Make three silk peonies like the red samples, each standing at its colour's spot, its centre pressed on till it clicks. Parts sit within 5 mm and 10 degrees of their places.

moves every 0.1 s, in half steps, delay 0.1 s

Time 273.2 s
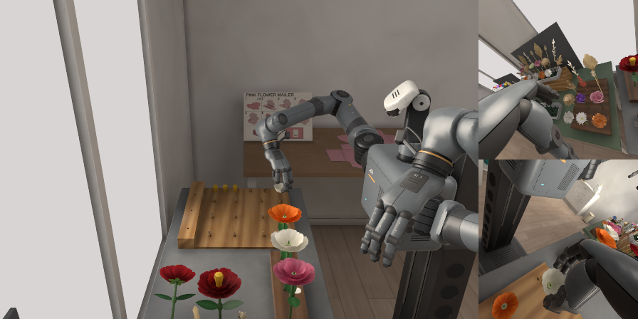C525 R539678574500600501538501408049t517513624i526579625m506579624r487540564e599622643 L568612399500600500580500560096t517513622i529394623m506393625r482393621e649626403

R488446410e441490480
R486446409e436492476
R488446410e436492471
R489446408e435488464
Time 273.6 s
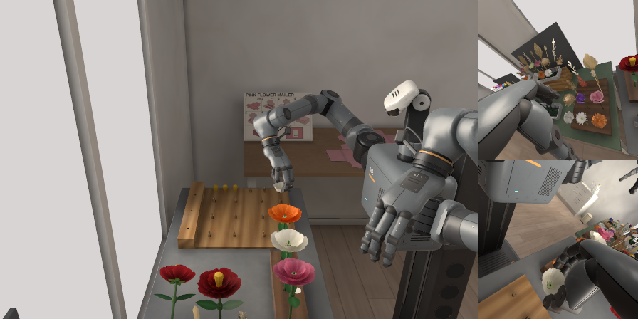C525 R536668557500600501538501408049t517513624i526579625m506579624r487540564e589621639 L568612399500600500580500560096t517513622i529394623m506393625r482393621e649626403

R488450405e433486459
R488456405e432486452
R488464401e432484443
R487472398
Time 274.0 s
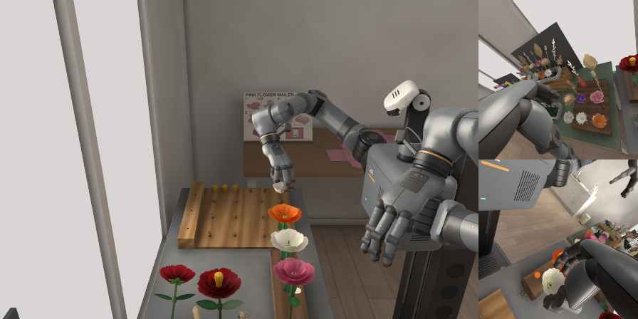C525 R534658537500600501538501408049t517513624i526578625m506579624r487540564e574618630 L568612399500600500580500560096t517513622i529394623m506393625r482393621e649626403

R486482396
R486492396
R486498396e447490421
R488500396e455488418
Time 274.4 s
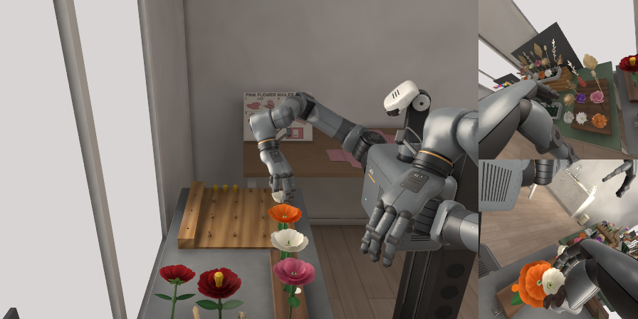C525 R531654514500600501538501408049t517513624i526578625m506579624r487540564e560616615 L568612399500600500580500560096t517513622i529394623m506393625r482393621e649626403

R487502394e458492413
R486502396e463496411
R486502404e472498415
R487502416e479502423
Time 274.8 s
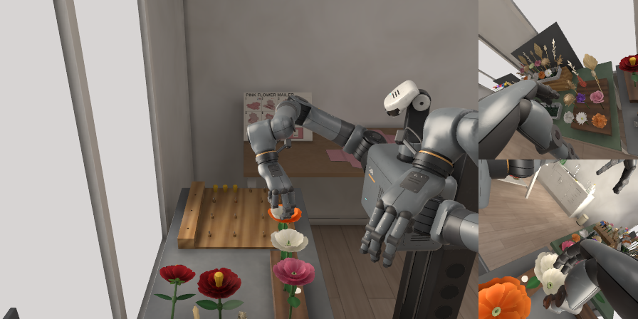C525 R528655489500600501538501408049t517513624i526578625m506579624r487540564e549614591 L568612399500600500580500560096t517513622i529394623m506393625r482393621e649626403

R490500433e486502436
R491500449e493500450
R494500466
R496500480
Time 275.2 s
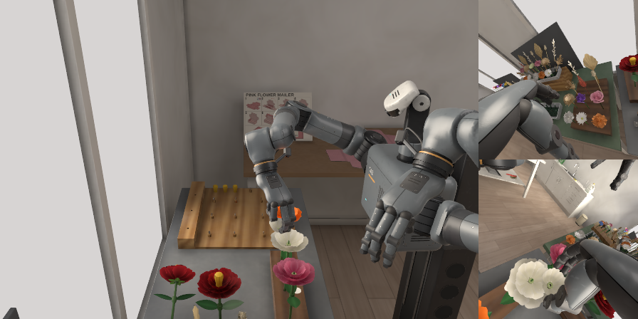C525 R526655478499600501538501408049t517513624i526578625m506579624r487540564e548614581 L568612399500600500580500560096t517513622i529394623m506393625r482393621e649626403

R499500493
R501500498
hold
hold
R510506507
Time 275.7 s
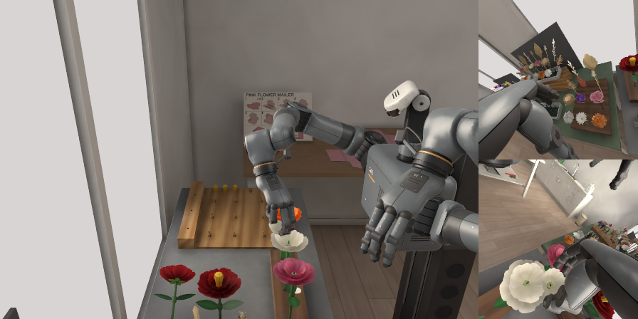C525 R526655476499600501538501407049t517513624i526578625m506579624r487540564e547614579 L568612399500600500580500560096t517513622i529394623m506393625r482393621e649626403

R520514514
R530520521
R535522524
R529520518
